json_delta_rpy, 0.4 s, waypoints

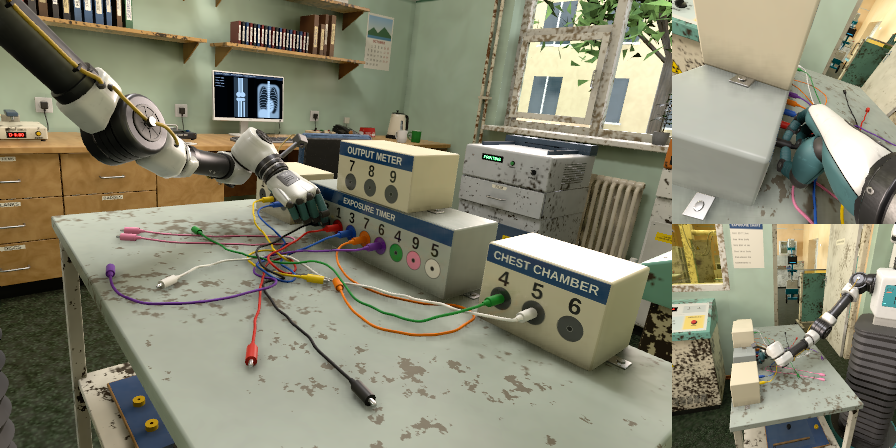R 418 -614 835, 7 -44 -89, -78 -58 22, 1, tips 14 36 105, 18 57 108, 6 45 63, -10 43 56, -22 42 51. Base. Camera -504 -697 1109, 96 5 -27, 7 -99 8

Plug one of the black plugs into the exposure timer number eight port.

{"arm": {"position": {"x": 1.1, "y": 1.1, "z": 1.3}, "rotation": {"roll": -0.1, "pitch": -0.4, "yaw": 0.4}, "thumb": {"thumb_x": 6.4, "thumb_y": 21.9, "thumb_z": -14.9}, "index": {"index_x": 5.0, "index_y": -22.0, "index_z": -17.0}, "middle": {"middle_x": 0.0, "middle_y": 0.1, "middle_z": 0.0}, "ring": {"ring_x": -0.1, "ring_y": -0.6, "ring_z": 0.2}, "little": {"little_x": 0.4, "little_y": 0.0, "little_z": 0.0}}, "base": {"forward": -0.1, "left": 0.1, "turn_left": 0.0}}
